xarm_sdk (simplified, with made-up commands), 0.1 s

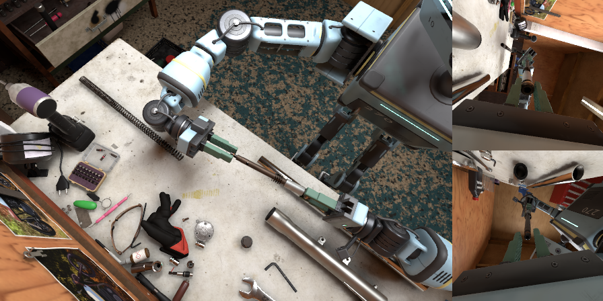R 540 -320 160, -17 98 -2, -86 -16 -48, 25. L 503 -109 152, 17 -98 5, -1 5 100, 25. Camera 742 -214 779, -31 -18 -94, -61 79 5
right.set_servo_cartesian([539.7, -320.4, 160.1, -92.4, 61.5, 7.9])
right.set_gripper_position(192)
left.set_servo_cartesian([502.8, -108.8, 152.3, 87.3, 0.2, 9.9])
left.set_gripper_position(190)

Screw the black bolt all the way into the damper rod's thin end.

right.set_servo_cartesian([539.7, -320.4, 160.1, -91.5, 34.1, 9.2])
left.set_servo_cartesian([502.4, -108.8, 153.0, 86.8, 0.2, 9.9])
left.set_gripper_position(0)
